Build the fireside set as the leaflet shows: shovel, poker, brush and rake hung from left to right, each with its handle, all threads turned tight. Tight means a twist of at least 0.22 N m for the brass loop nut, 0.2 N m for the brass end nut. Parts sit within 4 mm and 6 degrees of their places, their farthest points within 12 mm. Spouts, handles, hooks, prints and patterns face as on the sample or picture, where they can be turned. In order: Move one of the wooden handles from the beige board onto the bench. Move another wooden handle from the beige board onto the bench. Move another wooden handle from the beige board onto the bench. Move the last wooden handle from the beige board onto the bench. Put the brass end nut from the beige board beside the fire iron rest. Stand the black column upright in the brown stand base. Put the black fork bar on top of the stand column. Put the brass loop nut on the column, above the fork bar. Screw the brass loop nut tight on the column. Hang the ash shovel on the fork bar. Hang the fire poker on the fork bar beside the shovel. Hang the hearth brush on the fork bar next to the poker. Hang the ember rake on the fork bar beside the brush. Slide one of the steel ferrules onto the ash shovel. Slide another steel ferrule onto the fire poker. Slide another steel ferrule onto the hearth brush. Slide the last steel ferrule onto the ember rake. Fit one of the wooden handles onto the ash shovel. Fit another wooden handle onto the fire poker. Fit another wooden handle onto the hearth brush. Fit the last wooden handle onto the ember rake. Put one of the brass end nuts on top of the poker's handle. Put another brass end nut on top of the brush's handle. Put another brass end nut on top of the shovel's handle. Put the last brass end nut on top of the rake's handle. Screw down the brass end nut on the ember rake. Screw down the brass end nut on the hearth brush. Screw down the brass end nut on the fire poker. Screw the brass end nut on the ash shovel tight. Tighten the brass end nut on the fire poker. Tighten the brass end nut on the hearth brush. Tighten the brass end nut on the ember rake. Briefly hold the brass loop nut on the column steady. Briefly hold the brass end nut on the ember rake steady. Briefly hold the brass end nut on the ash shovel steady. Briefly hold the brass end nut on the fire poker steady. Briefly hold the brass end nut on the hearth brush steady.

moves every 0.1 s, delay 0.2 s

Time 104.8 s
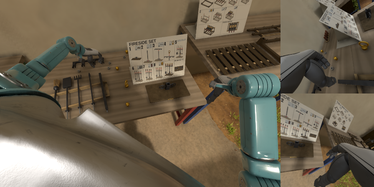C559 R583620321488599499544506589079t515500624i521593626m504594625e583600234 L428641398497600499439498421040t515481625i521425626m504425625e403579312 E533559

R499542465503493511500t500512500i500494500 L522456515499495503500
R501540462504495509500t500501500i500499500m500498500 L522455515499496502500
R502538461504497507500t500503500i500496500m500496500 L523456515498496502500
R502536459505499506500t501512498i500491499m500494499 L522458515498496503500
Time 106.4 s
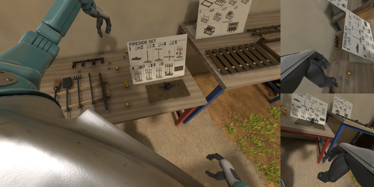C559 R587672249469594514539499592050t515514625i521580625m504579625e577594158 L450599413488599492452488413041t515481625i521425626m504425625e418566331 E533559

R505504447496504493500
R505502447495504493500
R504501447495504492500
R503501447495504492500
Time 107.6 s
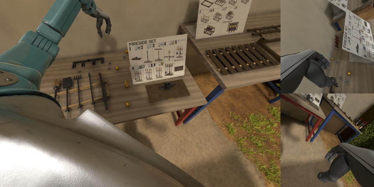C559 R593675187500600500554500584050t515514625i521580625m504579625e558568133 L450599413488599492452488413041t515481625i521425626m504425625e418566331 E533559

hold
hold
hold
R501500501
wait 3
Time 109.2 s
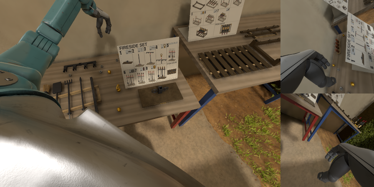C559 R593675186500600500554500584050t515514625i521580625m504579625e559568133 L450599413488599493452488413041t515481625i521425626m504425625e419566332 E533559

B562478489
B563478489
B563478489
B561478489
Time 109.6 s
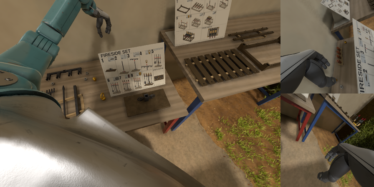C559 R593675186500600500554500584050t515514625i521580625m504579625e558567133 L450599413488599492452488413041t515481625i521425626m504425625e418566331 E533559

B558479490
B553482491
B546484492
B539486493
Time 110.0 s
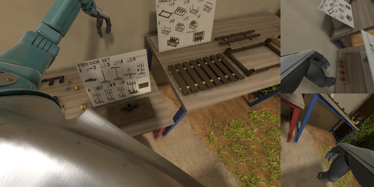C559 R593675186500600500554500584050t515514625i521580625m504579625e558567133 L449599413488599492452487413041t515481625i521425626m504425625e418565331 E533559

B531489495
B522493497
B512496498
hold
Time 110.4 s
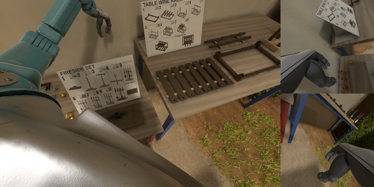C559 R593675186500600500554500584050t515514625i521580625m504579625e558567133 L449599413488599492452487413041t515481625i521425626m504425625e418565331 E533559

hold
hold
hold
hold
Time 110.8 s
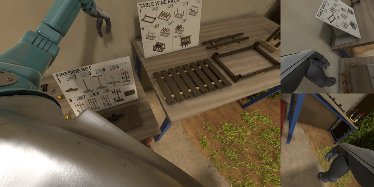C559 R593675186500600500554500584050t515514625i521580625m504579625e558567133 L450599413488599492452488413041t515481625i521425626m504425625e418566331 E533559

hold
hold
R500501500 L500501500
R500505500e501504501 L500506500e501507501
R500512500e501510502 L500514500e501515501
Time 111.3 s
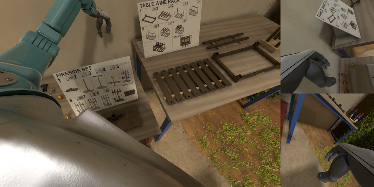C559 R593675186500600500554500584050t515514625i521580625m504579625e558567133 L450599413488599492452488413041t515481625i521425626m504425625e418566331 E533559

R500519500e502516503 L501521501e501522502
R499524499e503520505 L501525501e500525502
R499524499e503520505 L500525500499500500500e499525502
R500523500499500500500e503520505 L500523500e498524502
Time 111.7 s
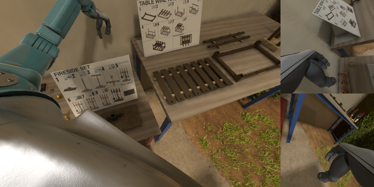C559 R592676185500600500554500584050t515514625i521580625m504579625e558567133 L449600412488599492452488413041t515481625i521425626m504425625e418567330 E533559

R500523500e503520505 L500523500e498525502
R500522500e502519505 L500523500e498525501
R500521500e502518505 L500521500e498523501
R500518500e502516504 L500518500e497521502
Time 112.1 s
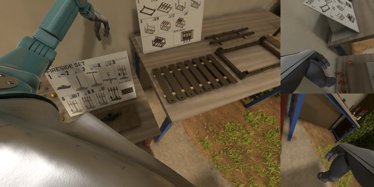C559 R590677181500600499554501584050t515514625i521580625m504579625e557567132 L447602408488599492452487413041t515481625i521425626m504425625e415568327 E533559

R500520500e502517505 L500520500e497522502
R500521500e502518505 L500521500e497522502
R500520500e502518505 L500520500e497522502
R500520500e502518505 L500519500e496522502
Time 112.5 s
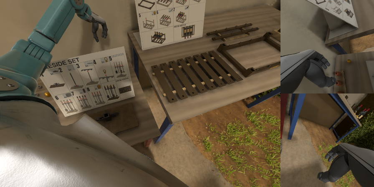C559 R588676178500600499554501584050t515514625i521580625m504579625e556565130 L445601405488599492452487413041t515481625i521425626m504425625e412569325 E533559

R501519500e502517505 L500518500e496522502
R501515501501500500500e501514504 L499512500501500500500e496519502
hold
R500502500 L500500499
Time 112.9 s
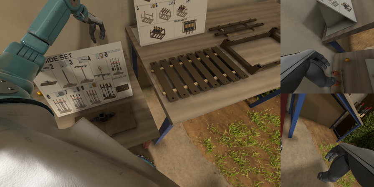C559 R585675174500600499554501584050t515514625i521580625m504579625e554563128 L442600401488599492452487413041t515481625i521425626m504425625e408568322 E533559

hold
hold
hold
L498506507
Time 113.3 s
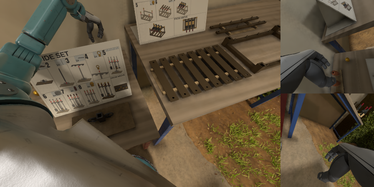C559 R585674173500600500554500584050t515514625i521580625m504579625e554562128 L441598399488599493452488413041t515481625i521425626m504425625e406568321 E533559

L496510513
L495513519500501500500
L495515522
L494516523
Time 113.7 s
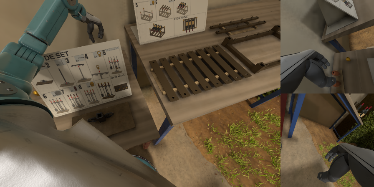C559 R585674173500600500554500584050t515514625i521580625m504579625e554562128 L440600402488599492452488413041t515481625i521425626m504425625e408568322 E533559

L495516522500501500500
L496513518
L497509514
L498505507
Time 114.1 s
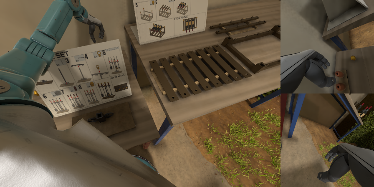C559 R585674173500600500554500584050t515514625i521580625m504579625e554562128 L438607411488599492451487414041t515481625i521425626m504425625e416568327 E533559

L499502502
hold
hold
hold
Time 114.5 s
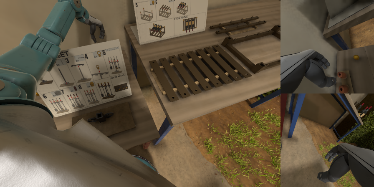C559 R585674173500600500554500584050t515514625i521580625m504579625e554562128 L437609415488599492451487414041t515481625i521425626m504425625e420567329 E533559

Le494495500
L500500501e490489500
Le489486501
Le490486500
Le491486500
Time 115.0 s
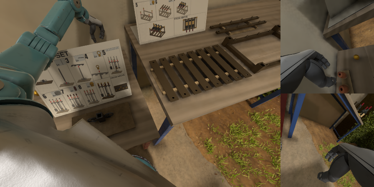C559 R585674173500600500554500584050t515514625i521580625m504579625e554562128 L437609415488599492451487414041t515481625i521425626m504425625e418564329 E533559

Le493486500
Le494486501
Le495486501
Le496487501
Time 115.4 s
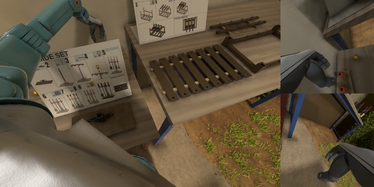C559 R585674173500600500554500584050t515514625i521580625m504579625e554562128 L437609415488599493451487414041t515481625i521425626m504425625e414558329 E533559

Le496486500
Le497488501
Le498488501
Le499488501
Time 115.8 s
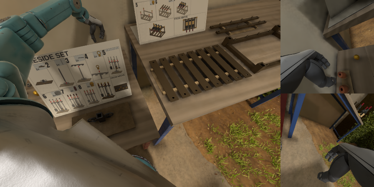C559 R585674173500600500554500584050t515514625i521580625m504579625e554562128 L437609415488599492451487414041t515481625i521425626m504425625e412552330 E533559

Le500488501
Le500489501
L500500500e500489500
Le501489501
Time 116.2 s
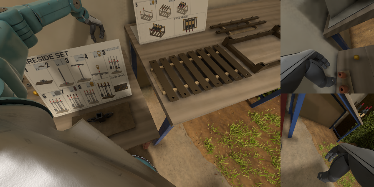C559 R585674173500600500554500584050t515514625i521580625m504579625e554562128 L437609415488599492451488414041t515481625i521425626m504425625e412547331 E533559

Le502488501
Le503489502
Le503489502
Le503489501
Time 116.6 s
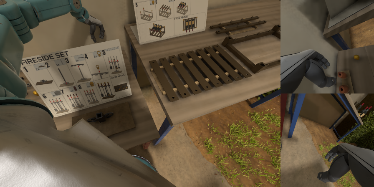C559 R585674173500600500554500584050t515514625i521580625m504579625e554562128 L437609415488599493451488414041t515481625i521425626m504425625e412543331 E533559

Le504489502
Le505489502
hold
hold
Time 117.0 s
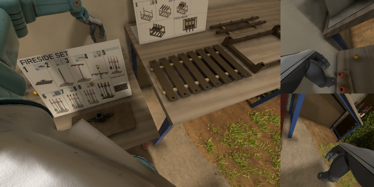C559 R585674173500600500554500584050t515514625i521580625m504579625e554562128 L437609415488599493451488414041t515481625i521425626m504425625e414538332 E533559

hold
L500510500
L500521500
L499530500
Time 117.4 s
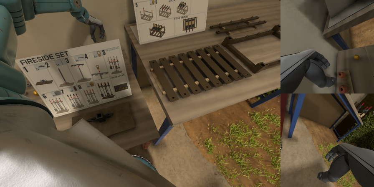C559 R585674173500600500554500584050t515514625i521580625m504579625e554562128 L437609415488599492451488414041t515481625i521425626m504425625e414536332 E533559

L500533500
L500531500
L500528500
L499524500
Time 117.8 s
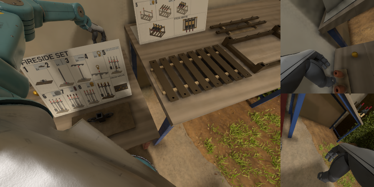C559 R585674173500600500554500584050t515514625i521580625m504579625e554562128 L437620415488599492451487414041t515481625i521425626m504425625e417543334 E533559

L500521500
L500518500
L500515500
L500509500
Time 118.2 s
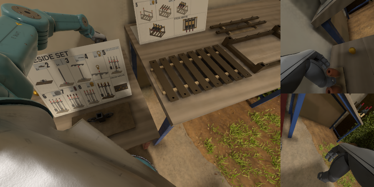C559 R585674173500600500554500584050t515514625i521580625m504579625e554562128 L437631415488599492451487414041t515481625i521425626m504425625e421550335 E533559

hold
hold
Lt500496500i500504500m500503500
Lt500494500i500506500m500505500
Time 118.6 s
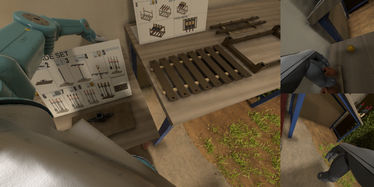C559 R585674173500600500554500584050t515514625i521580625m504579625e554562128 L437635415488599492451487414041t515481625i521425626m504425625e424554335 E533559

Lt500494500i500506500m500505500
Lt500495500i500506500m500505500
Lt500495500i500506500m500505500
Lt500495500i500506500m500505500
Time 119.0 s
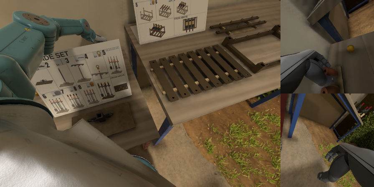C559 R585674173500600500554500584050t515514625i521580625m504579625e554562128 L437635415488599492451487414029t515475625i521431626m504430625e423554335 E533559

Lt500500499i500501500m500505500
Lt500498499i500503499m500501500
Lt501491498i500507498m500501499
Lt501483496i499511497m500503498
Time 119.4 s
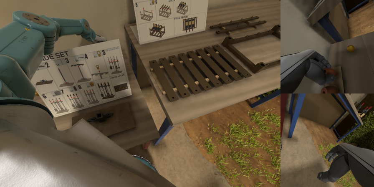C559 R585674173500600500554500584050t515514625i521580625m504579625e554562128 L437635415488599492451488414024t515474625i521435626m504435626e423554335 E533559

Lt501480494i499513496m500505498
Lm500506498
hold
hold
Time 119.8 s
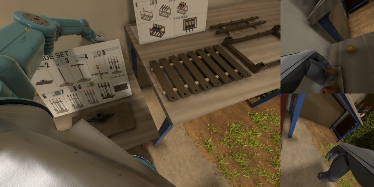C559 R585674173500600500554500584050t515514625i521580625m504579625e554562128 L437635415488599492451488414020t515471624i521436626m504434625e423554335 E533559

L500492500t502483495
L500482500
L500475500
L499474500
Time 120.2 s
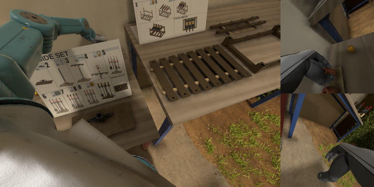C559 R585674173500600500554500584050t515514625i521580625m504579625e554562128 L437633415488599492451488414020t515471624i521436626m504434625e423553335 E533559

L500472500
L500469500
L500465500
L500465500e492478496
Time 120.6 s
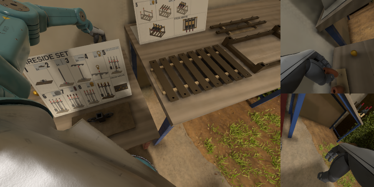C559 R585674173500600500554500584050t515514625i521580625m504579625e554562128 L437621415488599493451488414020t515471624i521436626m504434625e418545334 E533559

L500471500e494483496
L500479500e495492497
L500489500
hold
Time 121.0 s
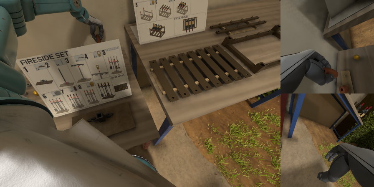C559 R585674173500600500554500584050t515514625i521580625m504579625e554562128 L437608415488599493451488414020t515471624i521436626m504434625e414537332 E533559

hold
hold
hold
Le498505499
Le497509498
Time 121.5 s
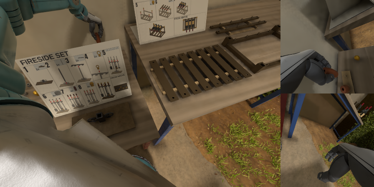C559 R585674173500600500554500584050t515514625i521580625m504579625e554562128 L437606415488599492451487414020t515471624i521436626m504434625e413537332 E533559

Le496511497
Le497511498
Le497511498
Le498510498
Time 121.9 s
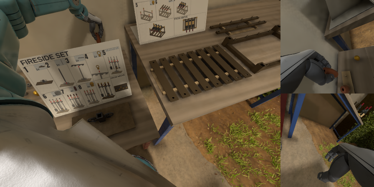C559 R585674173500600500554500584050t515514625i521580625m504579625e554562128 L437606415488599492451488414020t515471624i521436626m504434625e412540331 E533559

Le499510498
Le499511498
Le500511499
Le500511499
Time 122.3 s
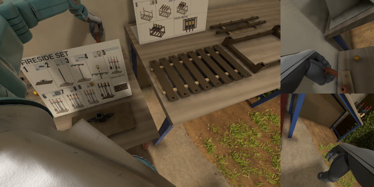C559 R585674173500600500554500584050t515514625i521580625m504579625e554562128 L437606415488599492451488414020t515471624i521436626m504434625e411544331 E533559

Le501511499
Le501511498
Le502512499
Le503513499
